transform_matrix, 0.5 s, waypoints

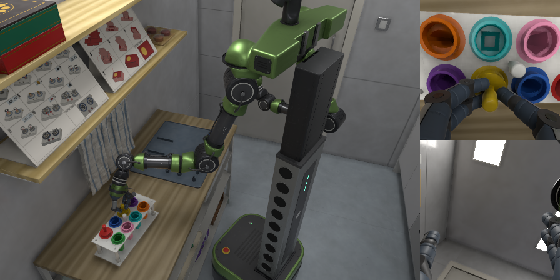R 303 -221 1352, 19 -1 98, -98 1 19, 126, tips 0 -75 146, 12 74 147, -12 74 147. L 412 605 904, -1 1 -100, -18 98 1, 10, tips 0 17 145, 12 -9 146, -12 -10 145. Base. Camera -518 1155 2122, 48 -61 -63, -78 -63 1
right matrix: 0.009 -0.981 0.195 0.303 1.000 0.007 -0.007 -0.221 0.005 0.195 0.981 1.352; gripper: 0.126; thumb: 0.000 -0.075 0.146; index: 0.012 0.074 0.147; middle: -0.012 0.074 0.147
left matrix: -0.983 -0.182 -0.014 0.412 -0.183 0.983 0.010 0.605 0.012 0.012 -1.000 0.904; gripper: 0.010; thumb: 0.000 0.017 0.145; index: 0.012 -0.009 0.146; middle: -0.012 -0.010 0.145
base: 0.000 0.000 0.000

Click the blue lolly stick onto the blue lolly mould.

right matrix: 0.009 -0.981 0.194 0.304 1.000 0.007 -0.007 -0.221 0.006 0.194 0.981 1.352
left matrix: -0.983 -0.182 -0.015 0.412 -0.183 0.983 0.008 0.605 0.013 0.011 -1.000 0.904; gripper: 0.021; thumb: 0.000 0.019 0.145; index: 0.012 -0.019 0.147; middle: -0.012 -0.019 0.147
